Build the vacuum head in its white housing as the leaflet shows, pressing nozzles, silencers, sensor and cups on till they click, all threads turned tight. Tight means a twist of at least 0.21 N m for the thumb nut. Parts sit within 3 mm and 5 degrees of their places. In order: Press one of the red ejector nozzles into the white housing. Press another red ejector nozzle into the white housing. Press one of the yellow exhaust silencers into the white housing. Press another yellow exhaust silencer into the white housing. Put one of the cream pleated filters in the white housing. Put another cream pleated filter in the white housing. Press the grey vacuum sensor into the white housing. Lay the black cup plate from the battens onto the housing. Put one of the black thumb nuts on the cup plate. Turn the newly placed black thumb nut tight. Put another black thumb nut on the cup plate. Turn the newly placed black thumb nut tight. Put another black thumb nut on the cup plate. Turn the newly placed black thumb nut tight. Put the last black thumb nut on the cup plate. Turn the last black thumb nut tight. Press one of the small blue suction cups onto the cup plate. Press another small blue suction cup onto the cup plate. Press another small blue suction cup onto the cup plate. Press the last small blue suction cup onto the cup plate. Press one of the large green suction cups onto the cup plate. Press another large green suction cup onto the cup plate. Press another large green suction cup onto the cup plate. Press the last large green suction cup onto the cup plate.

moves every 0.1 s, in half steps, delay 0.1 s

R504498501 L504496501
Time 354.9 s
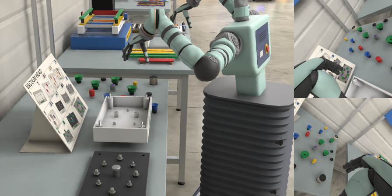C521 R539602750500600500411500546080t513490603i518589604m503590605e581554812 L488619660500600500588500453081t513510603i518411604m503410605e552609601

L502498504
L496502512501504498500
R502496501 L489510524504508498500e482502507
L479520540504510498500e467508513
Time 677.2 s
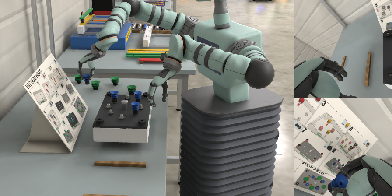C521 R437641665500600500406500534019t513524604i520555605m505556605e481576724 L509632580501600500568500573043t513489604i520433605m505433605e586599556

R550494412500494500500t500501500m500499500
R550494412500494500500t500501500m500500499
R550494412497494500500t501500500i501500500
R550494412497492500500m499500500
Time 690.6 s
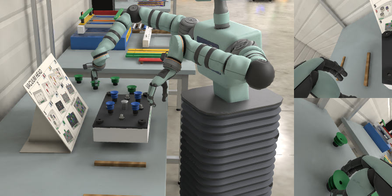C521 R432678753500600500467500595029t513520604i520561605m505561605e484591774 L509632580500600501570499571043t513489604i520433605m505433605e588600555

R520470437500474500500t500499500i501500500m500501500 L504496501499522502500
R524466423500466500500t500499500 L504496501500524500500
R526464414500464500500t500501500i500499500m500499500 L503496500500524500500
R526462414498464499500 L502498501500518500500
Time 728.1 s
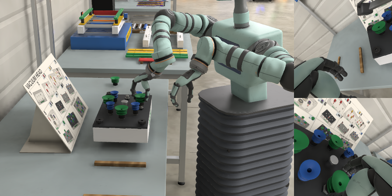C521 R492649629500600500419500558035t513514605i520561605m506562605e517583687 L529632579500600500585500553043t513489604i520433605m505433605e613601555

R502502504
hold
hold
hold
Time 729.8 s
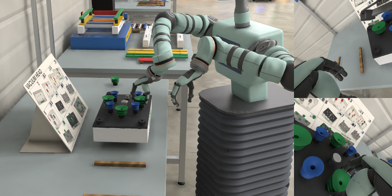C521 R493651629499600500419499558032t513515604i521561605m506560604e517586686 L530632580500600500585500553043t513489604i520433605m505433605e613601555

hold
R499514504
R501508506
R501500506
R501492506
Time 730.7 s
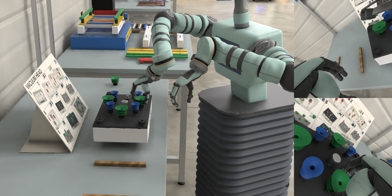C521 R492651629500600501419499558033t513515604i521561605m506560604e517584686 L529632579500600500585500553043t513489604i520433605m505433605e613601555

Rt502529491i497485496m499488496
Rt500510498i499495499m500496499
Rt500499500i500501500m500501500
Rt500499500m500501500
Rt500499500i500502500m500502500
Rt500499500i500503500m500502500
Rt500497500i500506500m500506500
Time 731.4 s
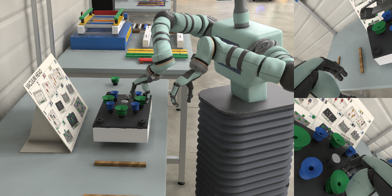C521 R492651629500600501419499558039t513510604i521562605m506562605e517584687 L529632580500600500585500553043t513489604i520433605m505433605e613601555

Rt500492500i500510500m500511501
Rt499490500i499510500m500511501
Rt499494500i499507500
Rt500499500
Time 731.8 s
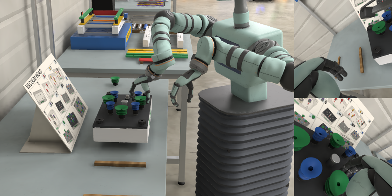C521 R492650629500600500419500558058t513502605i521573605m506573606e517584687 L529632580500600500585500553043t513489604i520433605m505433605e613601555

hold
hold
Rt500501500
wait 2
R502484501
R502470504
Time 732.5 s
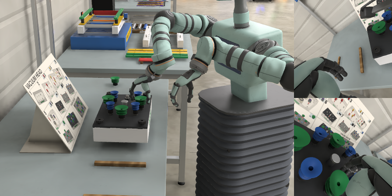C521 R492649629500600500419500558059t513503604i520575605m506575606e517583687 L529632579500600500585500553043t513489604i520433605m505433605e613601555

R501460508500502500500
R499454514500504500500
R496460525500508500500
R491472541500510500500t500498500i500503500m499504500
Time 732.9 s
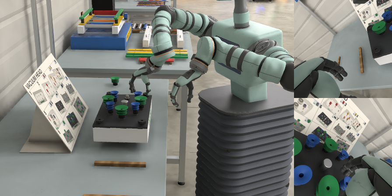C521 R492641632500600500421500561059t513503604i520575605m506575606e517577689 L530632579500600500585500553043t513489604i520433605m505433605e613601555

R483484568500516500500
R478496594500524500500t500498500i500503500e457488565
R475506604500528500500
R474514606501528498500
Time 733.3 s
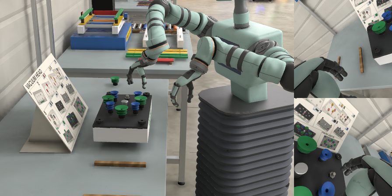C521 R487640649499600499431500573064t513501605i520578606m505578606e509574703 L529633580500600500585500553043t513489604i520433605m505433605e613601555

R474516606501528498500
R477520606501528498500
R477520606501528498500
R475518607502528501500
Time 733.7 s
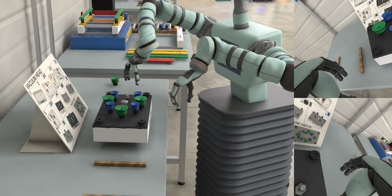C521 R481645672500600499448501585064t513501605i520578606m505578606e502573721 L529632579500600500585500553043t513489604i520433605m505433605e613601555

R474520609502526501500e480514578
R473520608501526498500e485516579
R474520606501528498500e491514577
R477520606500528500500e495516575
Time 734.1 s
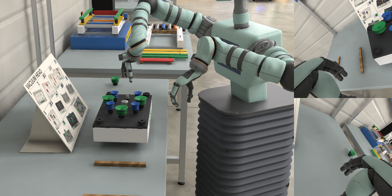C521 R475649695500600499466501594064t513501605i520578606m505578606e499576739 L529632580500600500585500553043t513489604i520433605m505433605e613601555

R477518606502528501500
R475516604503528500500
R475518604501526498500
R475518604500526500500
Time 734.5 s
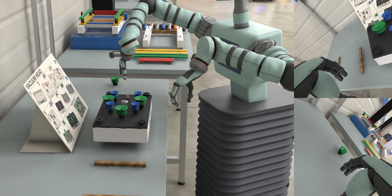C521 R469654718500600499487501599064t513501605i520578606m505578606e500578755 L529632580500600500585500553043t513489604i520433605m505433605e613601555

R477520606502528501500
R477520606502528501500
R475518604502526501500
R476516603500526500500
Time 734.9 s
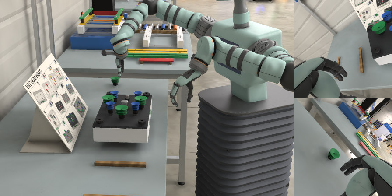C521 R463659741500600500507500600064t513501605i520578606m505578606e504582769 L529632580500600500585500553043t513489604i520433605m505433605e613601555

R476516603500526500500
R478518601502526501500
R478516594502524501500
R479514583502522501500
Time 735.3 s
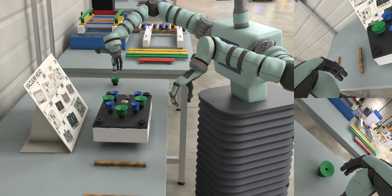C521 R458663763501600499527500596064t513501605i520578606m505578606e507585776 L529632580500600500585500553043t513489604i520433605m505433605e613601555

R486508560502516501500
R493504535500508503500
R498500516500504503500
hold
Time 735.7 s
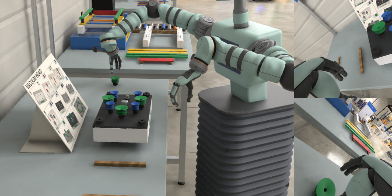C521 R455665772500600500535501594064t513501605i520578606m505578606e507587778 L529632580500600500585500553043t513489604i520433605m505433605e613601555

R503496500
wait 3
R504496498
hold
hold
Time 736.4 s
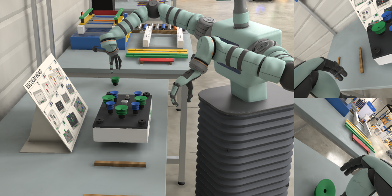C521 R456665772499600500535500594064t513501605i520578606m505578606e507587778 L529632580500600500585500553043t513489604i520433605m505433605e613601555

R501498498
hold
hold
R503508500
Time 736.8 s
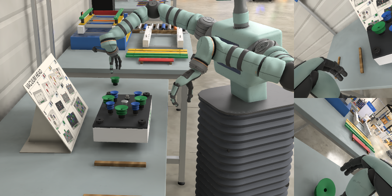C521 R455665772500600500535500594064t513501605i520578606m505578606e507587778 L529632580500600500585500553043t513489604i520433605m505433605e613601555

R503522500t500503500i500498500m500498500
R503542500t500508500i500493500m500492500
R501556498t500512500i500489500m500488500
R500548500500500500500t500512500i500489500m500488500
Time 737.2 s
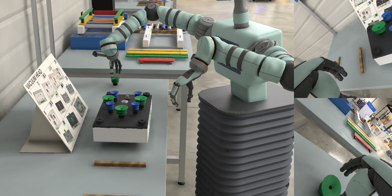C521 R456674771500600500535500594051t513508605i520572606m505571606e505592776 L529632580500600500585500553043t513489604i520433605m505433605e613601555

R502530501t500503500i500499500m500498500
R504512501t501516497i499494499m500493498
Rt503533490i498484497m500484495
Rt504540484i498478495m500479493
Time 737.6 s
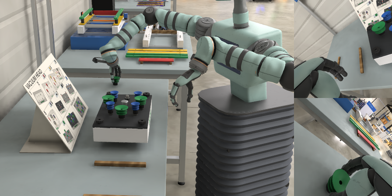C521 R456679771500600500535500594033t513519604i520565605m505564605e504595776 L529632580500600500585500553043t513489604i520433605m505433605e613601555

Rt503533487i499481496m500482494
Rt502529489m499483495
Rt501520494i499488498m499488497
R501496498t500511497i499493499m500493498
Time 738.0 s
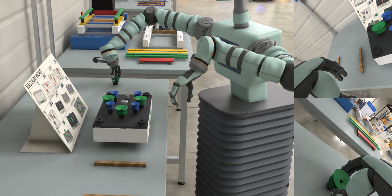C521 R455679771500600500535500594025t513522603i520561605m505560604e504595776 L529632580500600500585500553043t513489604i520433605m505433605e613601555

R505494491500496500500t500504499i500498499m500497499
R507488478500490500500t499502500i500499500m500499500
R511480456500482500500t499500500i500501500
R514476435500474500500t499500500m500500501
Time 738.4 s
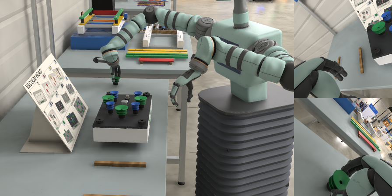C521 R457677766500600500528500596029t513520604i520562605m505561605e504593775 L529632580500600500585500553043t513489604i520433605m505433605e613601555

R515472421500468500500t500499500i500501500
R517468415500466500500t500499500i500501500m500501500
R519468413500464500500t500501500i500499500m500498499
R519468413498464499500
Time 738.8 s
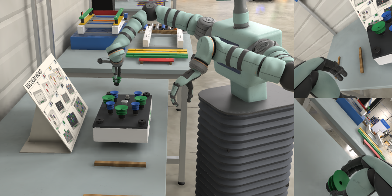C521 R460671748499600500502500600032t513518604i520563605m505562605e503588770 L529632580500600500585500553043t513489604i520433605m505433605e613601555

R517468415498464499500t500501500m500498500
R517468415498464499500m500499500
R519468413500464500500
R519468413500464500500
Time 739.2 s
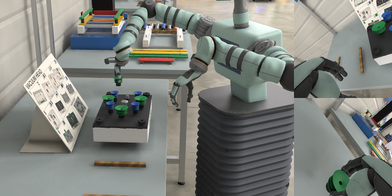C521 R464664728500600500474500597032t512517604i520562605m505562605e501583762 L529632580500600500585500553043t513489604i520433605m505433605e613601555

R519468413500464500500t501501500
R517468415498464499500
R517468415498464499500
R517468415500464500500
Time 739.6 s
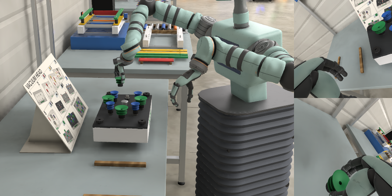C521 R468658709500600500449500586033t513516605i520562605m505562605e499579751 L529632580500600500585500553043t513489604i520433605m505433605e613601555

R517468415500464500500
R517468415498464499500
R517468415498464499500
R517468415497464500500
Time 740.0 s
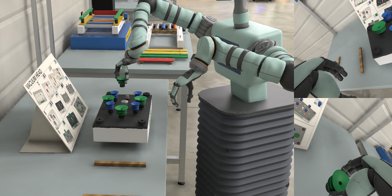C521 R471651690500600501427500568033t513516605i520562605m505562605e499575740 L529632580500600500585500553043t513489604i520433605m505433605e613601555

R520468415497462500500
R519468416500462500500e504496455
R517468415500464500500e505498454
R516470417497466500500
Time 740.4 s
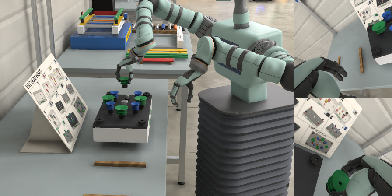C521 R475645670500600501411500545033t513516605i520562605m505562605e501573729 L529632580500600500585500553043t513489604i520433605m505433605e613601555

R516470424497466500500
R514474435499470502500
R510480455499480502500
R505486474498488499500
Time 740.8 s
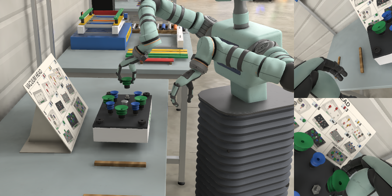C521 R478640655500600501403500525033t513516605i520563605m505562605e503571720 L530632579500600500585500553043t513489604i520433605m505433605e613601555

R505494491498494499500
hold
hold
R500496503
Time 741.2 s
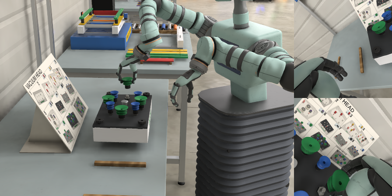C521 R478639654500600500403500522033t513516605i520563605m505562605e503571720 L529632580500600500585500553043t513489604i520433605m505433605e613601555

hold
R500502503
R499510504
R498522506
R497530508
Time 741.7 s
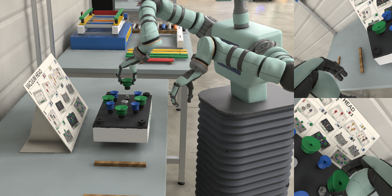C521 R478642654500600500403500522033t513516605i520563605m505562605e503573720 L529632579500600500585500553043t513489604i520433605m505433605e613601555

R500526507
R501516506
R500510503
R502510501
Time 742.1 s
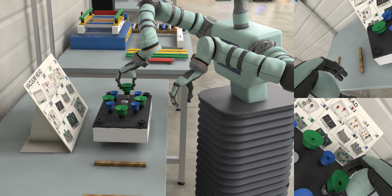C521 R477647655500600500403500523035t513515605i520563605m505562605e502575719 L529632579500600500585500553043t513489604i520433605m505433605e613601555

R503510502
R502508504
hold
hold
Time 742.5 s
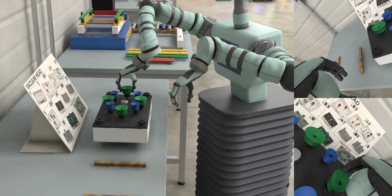C521 R478649655500600500403500522036t513514605i520563605m505563605e501577719 L529632579500600500585500553043t513489604i520433605m505433605e613601555

hold
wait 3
R499498504
hold
hold
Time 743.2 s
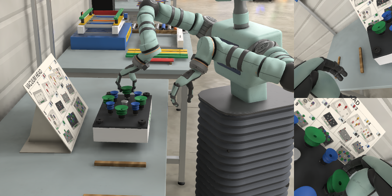C521 R478649655500600500403500522036t513514605i520563605m505562606e501577719 L529632579500600500585500553043t513489604i520433605m505433605e613601555

Rt500508499i500497500m500497499
Rt501519496i500493499m500493498
Rt502531490i499486497m500487495
R502496504t504539484i498482495m499483493
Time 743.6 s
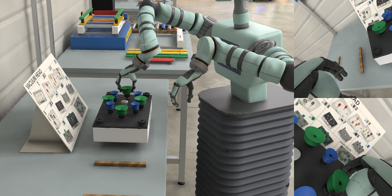C521 R478650655500600500403500522033t513516604i520563605m505562605e501577719 L529632579500600500585500553043t513489604i520433605m505433605e613601555

Rt504538485i498482495m499483494
R500502503
R500508503i498481495
R499512504
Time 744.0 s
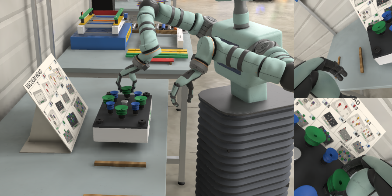C521 R478650655500600500403500522032t513517604i521563605m505562605e501577719 L530632579500600500585500553043t513489604i520433605m505433605e613601555

R499514504
R499518504
R499522504
Rm500482493
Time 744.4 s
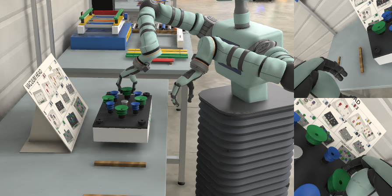C521 R478651654499600500403499522032t513517604i521562605m505561605e501578719 L530632580500600500585500553043t513489604i520433605m505433605e613601555

hold
hold
R499514504
R499508504
R499498504
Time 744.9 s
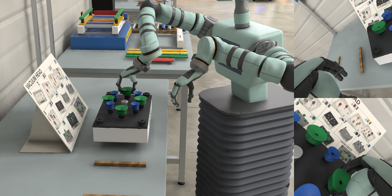C521 R478651654499600500403500523032t513517604i521562605m505561604e501578718 L530632580500600500585500553043t513489604i520433605m505433605e613601555

R501492506
R502490504
hold
hold
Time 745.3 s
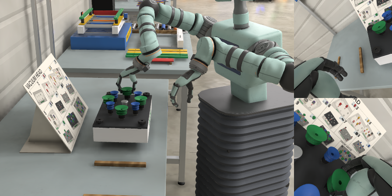C521 R478651655500600500403500523032t513517604i521562605m505561605e501577719 L529633579500600500584500553043t513489604i520433605m505433605e613601555

Rt501520495i498491498m500491497
Rt499500500i500499500m500499500
Rt500499500i500501500m500501500
Rt500499500i500501500m500501500
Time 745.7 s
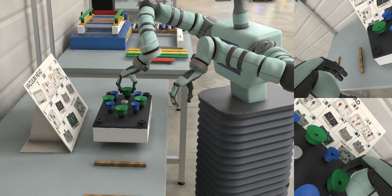C521 R478651655500600500403500523036t513514605i521563605m505563605e501577719 L529632579500600500585500553043t513489604i520433605m505433605e613601555

R502494504t500499500i500502500m500502500
Rt500499500i500503500m500502500
Rt500493499i500508500m500508500
Rt500488499i499511500m500512500
